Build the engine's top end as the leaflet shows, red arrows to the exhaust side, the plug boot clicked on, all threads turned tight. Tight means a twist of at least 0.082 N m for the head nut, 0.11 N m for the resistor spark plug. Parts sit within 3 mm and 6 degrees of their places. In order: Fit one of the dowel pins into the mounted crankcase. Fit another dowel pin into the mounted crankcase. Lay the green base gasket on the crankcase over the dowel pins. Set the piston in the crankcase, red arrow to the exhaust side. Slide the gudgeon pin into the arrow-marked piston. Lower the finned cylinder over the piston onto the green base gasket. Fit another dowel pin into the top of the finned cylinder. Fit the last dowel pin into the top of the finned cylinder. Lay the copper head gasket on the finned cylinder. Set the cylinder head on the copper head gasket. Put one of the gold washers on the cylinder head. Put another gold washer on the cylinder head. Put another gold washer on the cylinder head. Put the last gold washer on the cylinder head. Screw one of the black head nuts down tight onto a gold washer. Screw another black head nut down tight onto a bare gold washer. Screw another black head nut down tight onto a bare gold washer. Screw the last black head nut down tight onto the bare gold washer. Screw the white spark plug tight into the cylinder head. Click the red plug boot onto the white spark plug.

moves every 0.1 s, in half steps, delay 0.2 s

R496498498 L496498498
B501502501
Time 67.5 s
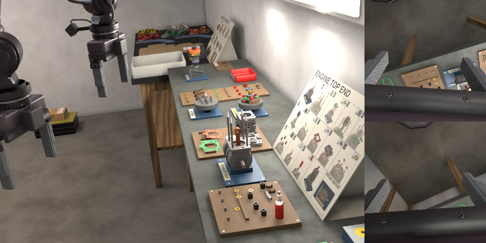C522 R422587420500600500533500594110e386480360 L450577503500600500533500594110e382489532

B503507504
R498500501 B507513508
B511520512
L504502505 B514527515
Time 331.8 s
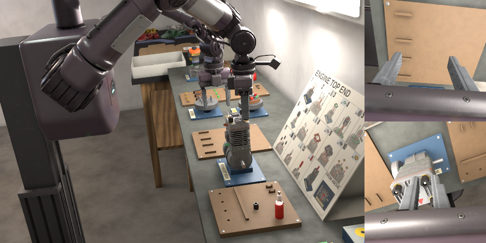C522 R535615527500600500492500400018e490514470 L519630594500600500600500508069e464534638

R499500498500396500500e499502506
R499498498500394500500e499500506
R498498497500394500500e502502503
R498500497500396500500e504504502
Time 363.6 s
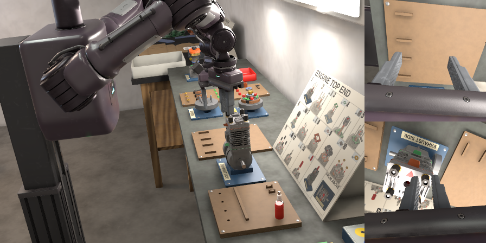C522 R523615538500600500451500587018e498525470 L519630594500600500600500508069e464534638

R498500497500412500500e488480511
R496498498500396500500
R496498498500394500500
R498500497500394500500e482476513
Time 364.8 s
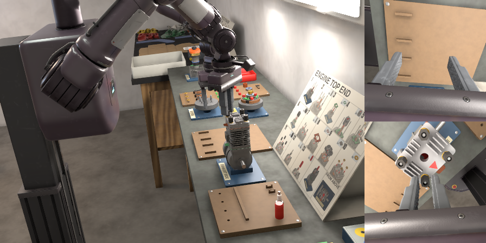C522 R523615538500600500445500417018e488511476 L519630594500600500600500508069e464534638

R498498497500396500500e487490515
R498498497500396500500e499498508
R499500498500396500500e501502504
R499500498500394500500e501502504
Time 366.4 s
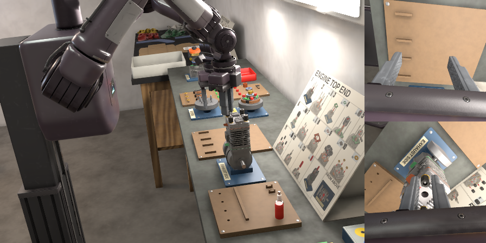C522 R523615538500600500554500584018e482507480 L519630594500600500600500508069e464534637

R498498497500500500482
hold
hold
hold
hold
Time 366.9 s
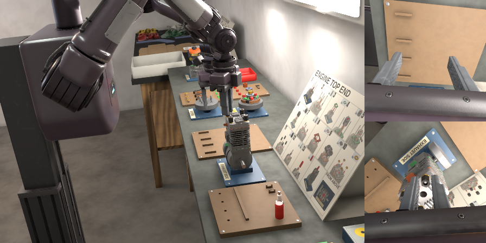C522 R523615538500600500551500586018e482507480 L519630594500600500600500508069e464534637

hold
R498500497500508500500
R498500497500546500500
R498500497500584500500
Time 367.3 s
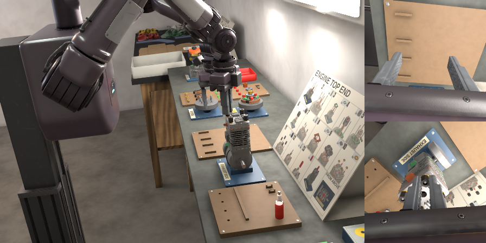C522 R523615538500600500551500586011e482507480 L519630594500600500600500508069e464534638

R499500498500600500500
R499500498500604500500
R499500498502606499500
R499498498502606499500
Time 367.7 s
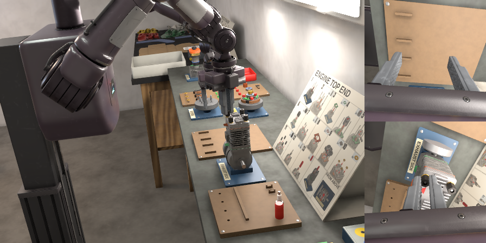C522 R523615538500600500592500539011e486510477 L519630594500600500600500508069e464534637

R499498498502604499500
R499498498502604499500
R499498498502606499500
R499498498502606499500
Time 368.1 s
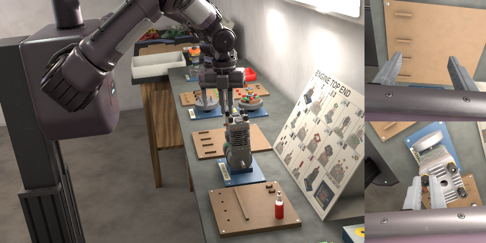C522 R523615538500600500592500461011e491516473 L519630594500600500600500508069e464534637

R499498498502606499500
R499498498502604499500e516524495
R499498498502604499500
R499498498502606499500e506510501
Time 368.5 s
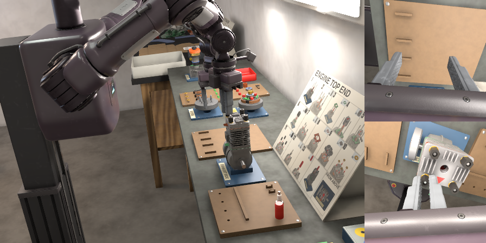C522 R523615538500600500535500406011e496522471 L519630594500600500600500508069e464534638

R499498498502606499500e500500503
R499498498500604500500e498498504
R498498497500604500500e501502504
R498498497500604500500e500502503
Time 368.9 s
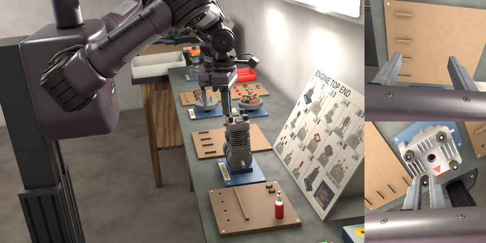C522 R523615538500600500457500410011e497524470 L519630594500600500600500508069e464534638

R498498497500606500500e498498504
R498498497500606500500e501500504
R498498497500604500500e501502504
R498498497500604500500e502504503
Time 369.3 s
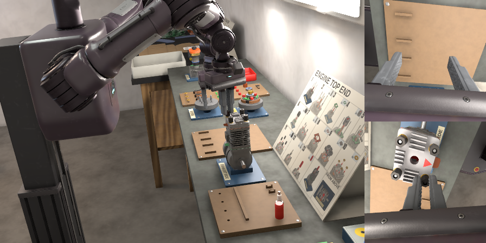C522 R523615538500600500405500469011e497524470 L519630594500600500600500508069e464534638

R498498497500606500500e499498506
R498498497500606500500
R498498497500606500500e501502504
R498498497500598500510
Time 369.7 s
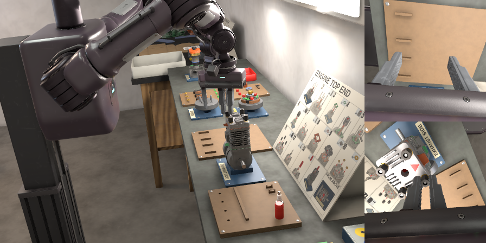C522 R523615538500600500412500547011e497524470 L519630594500600500600500508069e464534638

R498498497500560500507
R498498497500520500500e499500506
hold
hold
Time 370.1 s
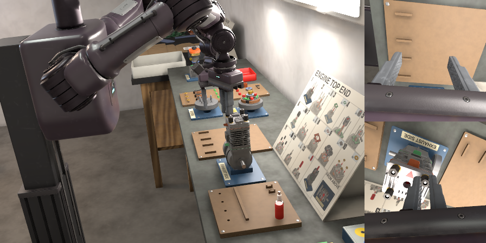C522 R523615538500600500451500587011e498526469 L519630594500600500600500508069e464534638

hold
hold
hold
hold
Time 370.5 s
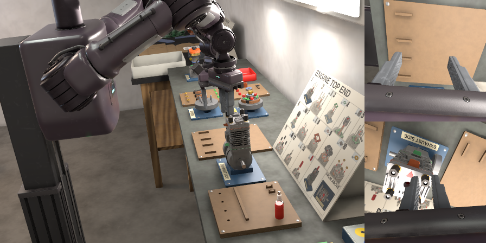C522 R523615538500600500451500587018e498525470 L519630594500600500600500508069e464534638

hold
R499498498500456500500
R498498497500410500500
R496498498502396499500e486476511
R496498498502396499500
R498500497500394500500
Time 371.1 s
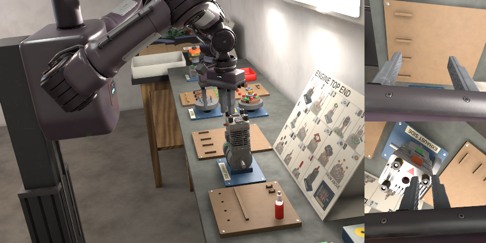C522 R523615538500600500425500566018e497523470 L519630594500600500600500508069e464534638

R498500497500394500500e482476519
R499498498500396500500
R499498498499396498500
R498498497500394500500
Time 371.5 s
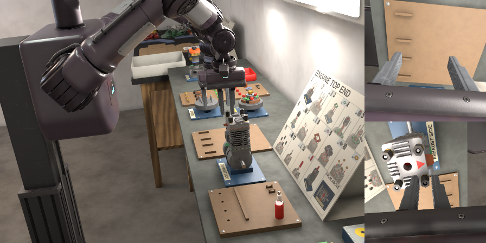C522 R523615538500600500400500492018e493517473 L519630594500600500600500508069e464534638

R498498497500394500500e477476520
R498498497502396499500
R498498497502396499500
R498500497500396500500e475482524
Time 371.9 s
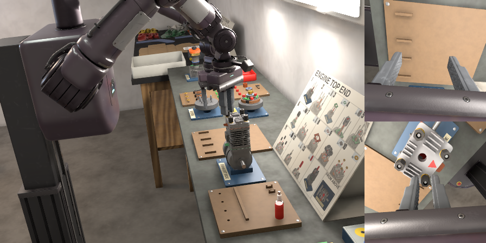C522 R523615538500600500437500422018e488512476 L519630594500600500600500508069e464534638

R499498498500394500500e481488522
R497498500500394500500e494496512
R499498498500396500500e502500506
R499500496500396500500e504504502
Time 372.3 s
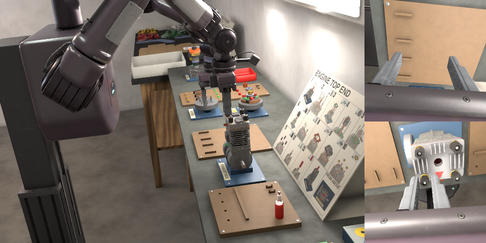C522 R523615538500600500513500401018e483507480 L519630594500600500600500508069e464534637

R498500497500396500500e504504502
R496498498500396500500e501502504
R496498498500394500500e501502504
R498500497500394500500e502504503
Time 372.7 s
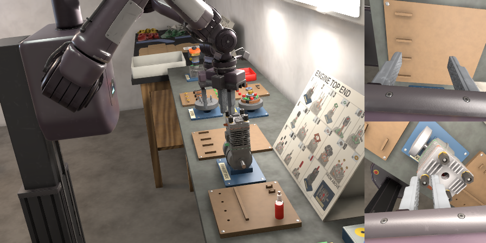C522 R523615538500600500580500440018e483507480 L519630594500600500600500508069e464534637

R499498498500394500500e502504503
R499498498500394500500e501502504
R498498497500396500500e501502504
R498498497500396500500e502502503
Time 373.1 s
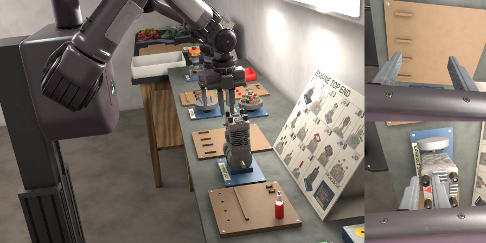C522 R523615538500600500599500517018e482507480 L519630594500600500600500508069e464534638

R499498498500402500500e502502503
R499500498500440500500
R498500497500480500500
hold
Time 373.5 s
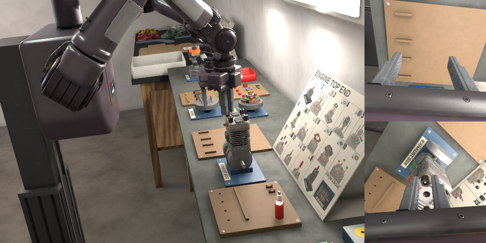C522 R523615538500600500559500581018e482506480 L519630594500600500600500508069e464534637

R498498497500500500482
hold
hold
hold
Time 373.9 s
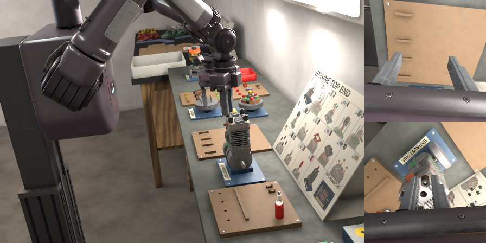C522 R523615538500600500551500586018e482506481 L519630594500600500600500508069e464534638

R498498497500508500500
R498498497502544499500
R498498497502584499500
R499498498500602500500
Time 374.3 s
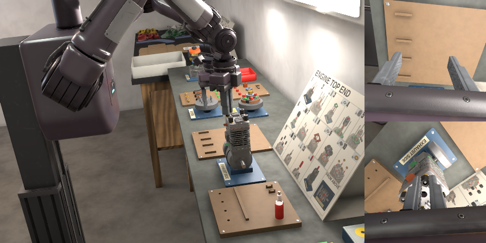C522 R523615538500600500557500582011e482506481 L519630594500600500600500508069e464534638

R499498498500606500500
R499498498502606499500
R499498498502604499500
R499498498502604499500
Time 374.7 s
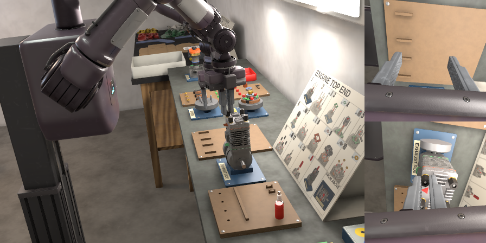C522 R523615538500600499598500519011e487511477 L519630594500600500600500508069e464534637

R499498498502606499500
R499498498502606499500
R499498498502604499500
R499498498502604499500e515524493
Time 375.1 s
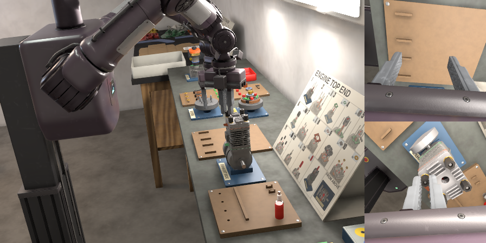C522 R523615538500600499582500443011e492517473 L519630594500600500600500508069e464534638

R499498498502604499500
R499498498502604499500
R499498498502606499500e509514498
R499498498502606499500e504504502
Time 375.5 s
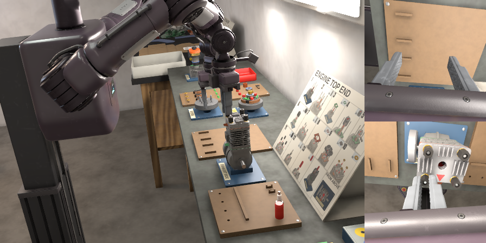C522 R523615538500600500516500401011e496522471 L519630594500600500600500508069e464534638

R500498497502604499500e502502503
R500498497500604500500e501504504
R499498496500606500500e498498504
R499498496500606500500
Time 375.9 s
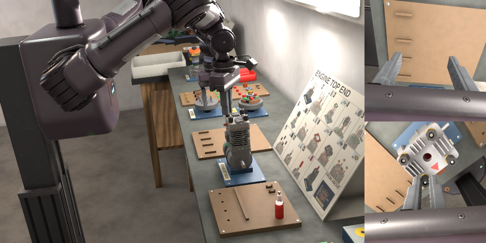C522 R523615538500600500440500420011e498524470 L519630594500600500600500508069e464534638

R499498496499606498500e501500504
R499498496500604500500e496496508
R498498497500604500500e498496507
R498498497500606500500e501502504
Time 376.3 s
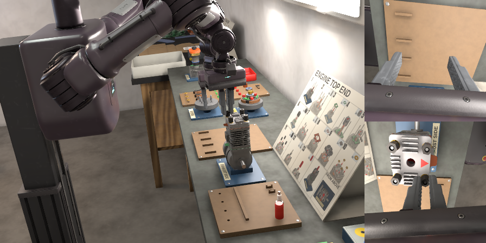C522 R523615538500600500401500488011e498525470 L519630594500600500600500508069e464534637

R498498497500606500500e501502504
R498498497500606500500
R498498497500600500500e507512502
R498498497500564500500
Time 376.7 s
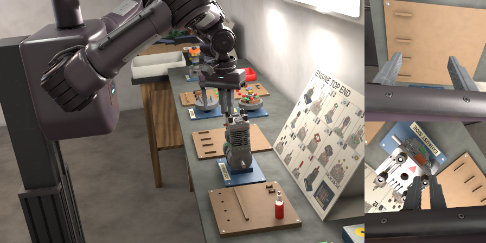C522 R523615538500600500422500562011e497524470 L519630594500600500600500508069e464534638

hold
hold
R498498497500502500500
R498498497500502500510
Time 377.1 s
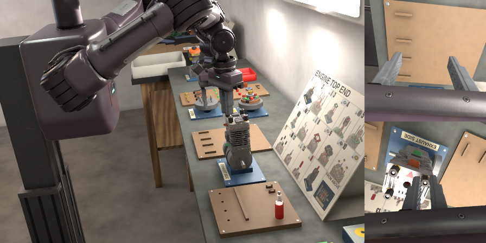C522 R523615538500600500450500587013e498526469 L519630594500600500600500508069e464534638

R498498497500502500505
hold
hold
hold
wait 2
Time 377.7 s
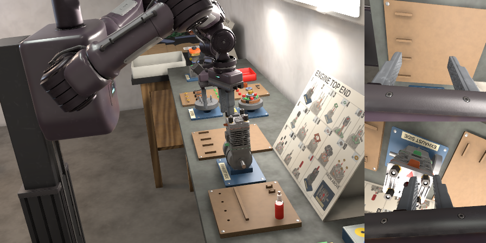C522 R523615538500600500451500587023e498526469 L519630594500600500600500508069e464534638

hold
R499474496500498500500e491484502
R502454486500490500505e479464496
R513464458502464499500e479466473
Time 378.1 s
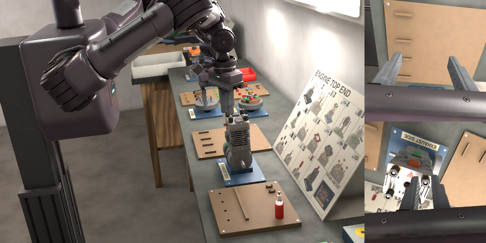C522 R523614538500600500451500587018e498526469 L519630594500600500600500508069e464534638

R524484429500438500500e483476455
R532498410500424500500e483482448
R536506405500418500500e483486448
R533518407500416500500e486492455
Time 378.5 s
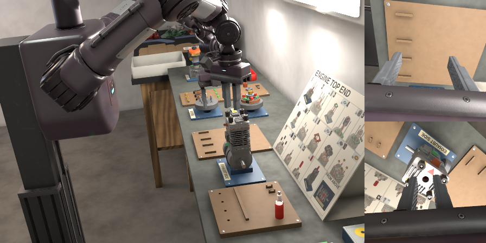C522 R527608527500600500425500566023e494519463 L519630594500600500600500508069e464534638

R531530411500414500500e493500460
R528542418499414498500e506524455
R528552421499416498500e516544452
R528558421500416500500e518556451
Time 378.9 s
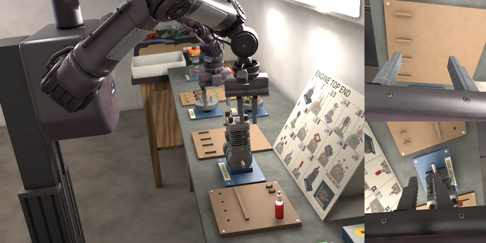C522 R535613507500600500400500507023e490517451 L519630594500600500600500508069e464534638

R529558423500416500500e515558453
R527558424499418498500e510552460
R524556426499418498500e508550464
R522554433499426498500e507550470
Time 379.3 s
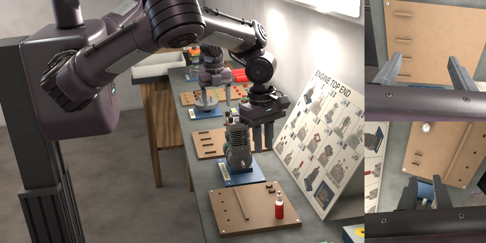C522 R542626490500600500415500447023e493528440 L519630594500600500600500508069e464534638

R519552443500438500500e506546478
R512546466500462500500e508542487
R505538486499484498500e509536496
R500520497e508524501
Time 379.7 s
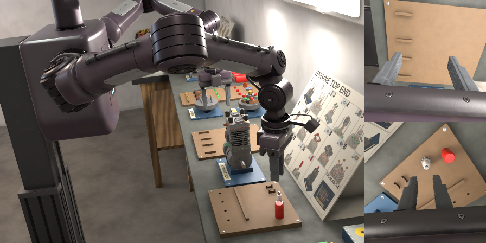C522 R547639476500600500452500412023e494538432 L519630594500600500600500508069e464534638

R497504500e504508502
R496498501502500499500
hold
hold
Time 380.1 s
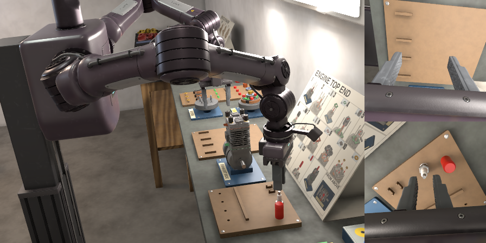C522 R547643475500600500456500410023e495543431 L519630594500600500600500508069e464534638

hold
hold
R498498501
R500498503
hold
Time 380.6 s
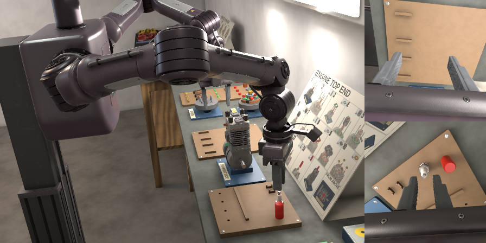C522 R547643476500600500456500410023e495543431 L519630594500600500600500508069e464534638

R497498500
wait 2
R497514500500492500500
R497532500500486500500
R497538500
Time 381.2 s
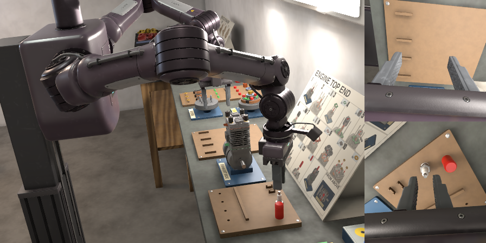C522 R547643476500600500456500410023e495543431 L519630594500600500600500508069e464534638

R497536500
R497528500e508528504
R497518500e506526501
R496508498500500500500e504516502
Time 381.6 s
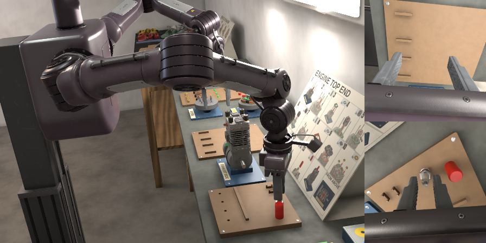C522 R547651476500600500461500408023e496547432 L519630594500600500600500508069e464534638

hold
hold
R500498500500500500478
hold
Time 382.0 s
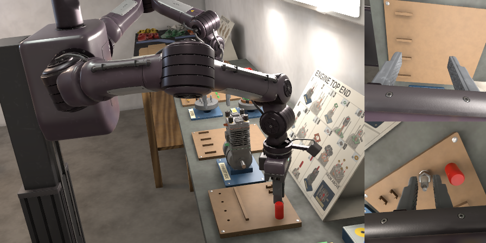C522 R547653476500600500461500408023e497550431 L519630594500600500600500508069e464534638

hold
hold
hold
hold
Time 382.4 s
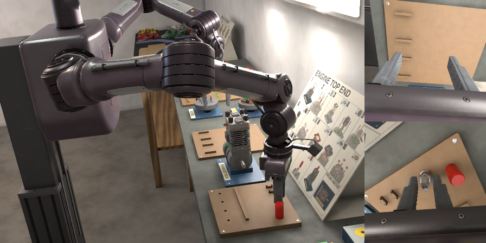C522 R547653476500600500461500408020e497550432 L519630594500600500600500508069e464534638

hold
hold
R497474500500498500500
R495450504500492500500
R490440520500468500500
